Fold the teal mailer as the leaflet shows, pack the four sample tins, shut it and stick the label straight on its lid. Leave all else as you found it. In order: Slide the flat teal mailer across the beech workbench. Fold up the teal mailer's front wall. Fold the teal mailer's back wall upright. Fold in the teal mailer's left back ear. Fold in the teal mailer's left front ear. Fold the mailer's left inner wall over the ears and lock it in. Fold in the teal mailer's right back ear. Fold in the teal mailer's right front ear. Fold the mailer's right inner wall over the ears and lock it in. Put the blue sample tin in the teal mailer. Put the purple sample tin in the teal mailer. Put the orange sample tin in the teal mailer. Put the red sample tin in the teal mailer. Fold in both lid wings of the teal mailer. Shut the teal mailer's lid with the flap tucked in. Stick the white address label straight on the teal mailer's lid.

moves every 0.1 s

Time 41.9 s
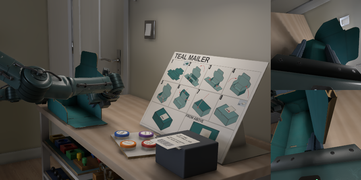C510 R458574578458553573587500550002e428537486 L424566615587502549531419450061e302571593

L505505498512504511496
L505505498511504512500
L504505498511504512500
L504504498510504512500e506493523
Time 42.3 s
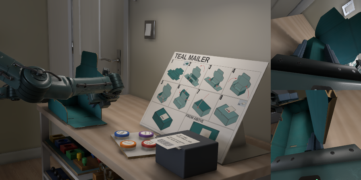C510 R458574578458553574587500550002e428537486 L426568614589509545540435435057e303570600

L503504498510505513496
L502504498510505514500
L500504499509504513500
L500502499505503508500
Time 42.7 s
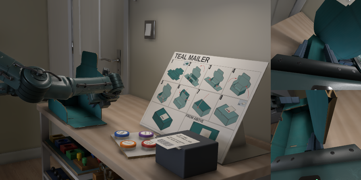C510 R458574579458553574587500550002e428537485 L427569613589520541546452425053e305567609

hold
hold
L501503500503501508500
L502505499506503515497
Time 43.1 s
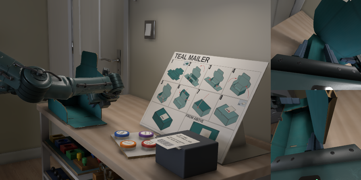C510 R458574579458553574587500550002e428537486 L427570613588525541548458423053e307565612

L502505499507504517497
L502506499508504517500
L502506499507504517500
L502506500506503518500
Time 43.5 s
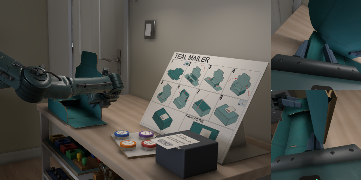C510 R458574579458553574587500550002e428537486 L427572613582542539551478417050e313562618

L501508501504502519500
L501509502501501519500e522490508
L501510503500501519500
L501510505500501519500
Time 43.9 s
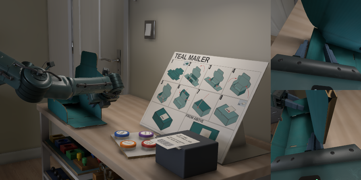C510 R458574579458553573587500550002e428537486 L428575613569562538552495415050e322558621

L501513509496501518500
L502513513493500515493
L501508513495499509500
L500502510499499503471
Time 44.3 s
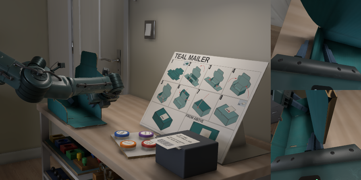C510 R458574579458553573587500550002e428537486 L428580617554578532552500414043e329554622

L501499505502500498500
L501498503503499495465
L501499502503499496500
hold
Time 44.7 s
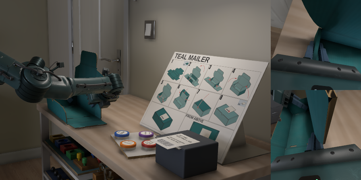C510 R458574579458553574587500550002e428537486 L428579618557575533551499414011e327555623

L502501499
hold
hold
L502505500501498500497
L502510500
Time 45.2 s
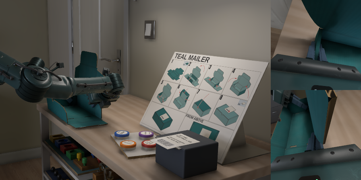C510 R458574579458553574587499550002e428537486 L428579618558575533550500413009e327555623

L502516500
L502522500501497500509
L502528501
L501527500
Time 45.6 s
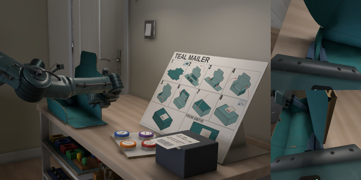C510 R458574578458553574587499550002e428537486 L428581617558575533550499413010e327555622

L501527501
L501525501
L502516501
L502507501
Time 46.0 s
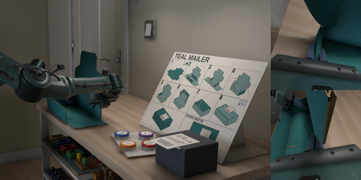C510 R458574578458553574587499550002e428537486 L428581617556576532550500413010e327555622

L502505501
hold
hold
R498502501500498501523 L503503501502498497490
L503502501e500500500
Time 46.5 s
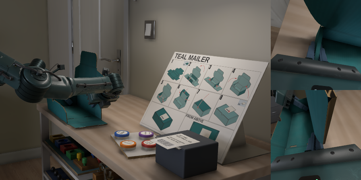C510 R458574578458553573586499550004e428537486 L428581617556577532550500413010e327555622

hold
R501500498499500500500 L502502500
R510498483495502498500
R520497466492503496500
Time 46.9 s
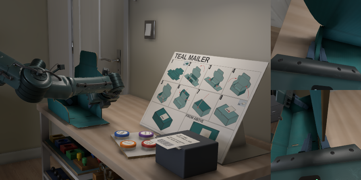C510 R459574576458556572587500550025e428536484 L428581618556576533551500414009e328555622

R526495458491504495500
R526495461490504496494
R522496473490506499500
R519497486490510502488
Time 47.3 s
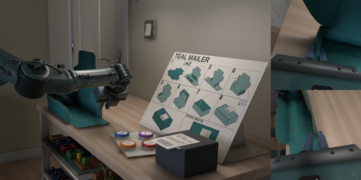C510 R470572560467568566590502543019e431531475 L428581618556576533551500414009e327555622

R517498495490512504500
R514497502490512505488
R505500509492512506500
R497501515493513506500
